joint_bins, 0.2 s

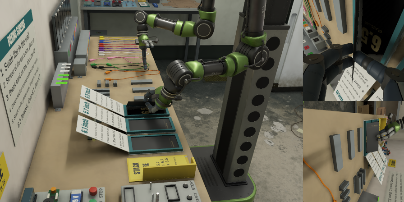R joints 24 -8 106 21 -109 -115, 368 -190 906, -9 89 -45, -5 45 89, 126, tips 0 -86 139, 12 84 140, -12 85 140. L joints 20 -18 111 15 -77 -100, 418 191 863, 36 -74 -57, 9 64 -76, 0, tips 0 7 145, 12 -6 146, -12 -6 147. Torso joints 692. Base. Camera 590 1213 1463, -15 -85 -50, -99 15 5

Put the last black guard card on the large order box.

128 128 128 128 128 128 255 128 128 128 128 128 128 128 128 128 126 130 127 126 124 131 0 128 128 128 128 128 128 128 128 128 128 128 128 128
